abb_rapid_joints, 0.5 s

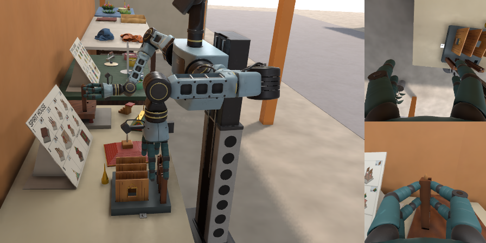R joints -49 99 -5 122 114 62 57, 485 -366 922, 100 5 -1, 5 -100 0, 12, tips 19 -14 130, 19 14 130, -19 14 130, -19 -15 130. L joints 55 116 -52 114 -74 89 -87, 303 505 1007, 0 0 -100, 0 -100 0, 112, tips 19 66 131, 19 -66 131, -19 -66 131, -19 66 131. Torso joints 666. Base. Camera 472 1317 1500, -26 -88 -40, -96 26 6
T_ROB_R: MoveAbsJ [-48.9,98.7,-5.0,121.6,114.5,61.7,56.7], vmax, fine, tool0;
T_ROB_R: g_MoveTo 12.4;
T_ROB_R: Set_thumb [18.5,-14.2,130.0];
T_ROB_R: Set_index [18.6,14.3,130.1];
T_ROB_R: Set_middle [-18.6,14.4,129.8];
T_ROB_R: Set_ring [-18.6,-14.5,129.8];
T_ROB_L: MoveAbsJ [54.8,116.2,-52.4,114.1,-74.3,88.7,-87.3], vmax, fine, tool0;
T_ROB_L: g_MoveTo 111.7;
T_ROB_L: Set_thumb [18.6,66.1,131.0];
T_ROB_L: Set_index [18.6,-66.2,131.0];
T_ROB_L: Set_middle [-18.6,-66.2,131.0];
T_ROB_L: Set_ring [-18.6,66.2,131.0];
Set_torso [666.3];
Set_base [0.0,0.0,0.0];

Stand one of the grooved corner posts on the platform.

T_ROB_R: MoveAbsJ [-59.6,99.9,4.0,119.9,114.4,63.4,57.5], vmax, fine, tool0;
T_ROB_R: g_MoveTo 0.0;
T_ROB_R: Set_thumb [18.6,11.5,116.6];
T_ROB_R: Set_index [18.6,-26.0,98.5];
T_ROB_R: Set_middle [-18.6,-25.0,100.2];
T_ROB_R: Set_ring [-18.6,23.0,105.5];
T_ROB_L: MoveAbsJ [55.6,115.9,-52.8,114.1,-74.7,89.3,-87.2], vmax, fine, tool0;
